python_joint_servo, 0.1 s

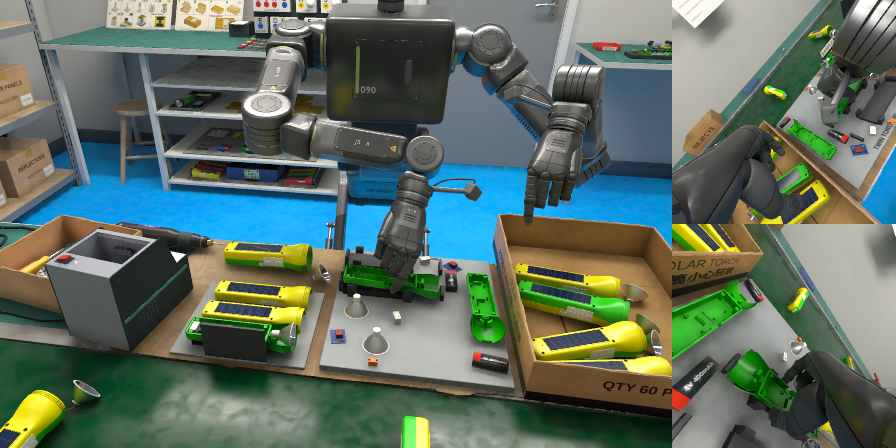R joints 80 3 -93 85 37 -94 82, 518 38 793, -1 -24 -97, 100 -6 1, 22, tips 15 22 124, 16 71 126, 7 45 62, -10 43 56, -22 42 51. L joints 36 41 -5 121 56 -99 7, 458 271 919, 0 0 -100, -91 42 0, 39, tips 15 -10 124, 15 -83 125, 6 -44 74, -10 -40 66, -22 -39 60. Torso joints 232. Camera 1252 2 1322, -86 -9 -50, -10 99 1
right.servo_j([1.400, 0.054, -1.626, 1.476, 0.637, -1.644, 1.424])
right.gripper.move(0.022)
right.move_thumb(0.015, 0.022, 0.124)
right.move_index(0.016, 0.071, 0.126)
right.move_middle(0.007, 0.045, 0.062)
right.move_ring(-0.010, 0.043, 0.056)
right.move_little(-0.022, 0.042, 0.051)
left.servo_j([0.623, 0.723, -0.094, 2.116, 0.971, -1.727, 0.130])
left.gripper.move(0.039)
left.move_thumb(0.015, -0.010, 0.124)
left.move_index(0.015, -0.083, 0.125)
left.move_middle(0.006, -0.044, 0.074)
left.move_ring(-0.010, -0.040, 0.066)
left.move_little(-0.022, -0.039, 0.060)
torso.move(0.232)

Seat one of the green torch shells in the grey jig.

right.servo_j([1.393, 0.053, -1.629, 1.468, 0.631, -1.636, 1.425])
right.gripper.move(0.006)
right.move_thumb(0.016, 0.039, 0.120)
right.move_index(0.018, 0.053, 0.121)
right.move_middle(0.007, 0.044, 0.063)
right.move_ring(-0.010, 0.042, 0.056)
right.move_little(-0.021, 0.041, 0.051)
left.servo_j([0.623, 0.722, -0.095, 2.115, 0.970, -1.727, 0.129])
left.move_little(-0.021, -0.039, 0.059)
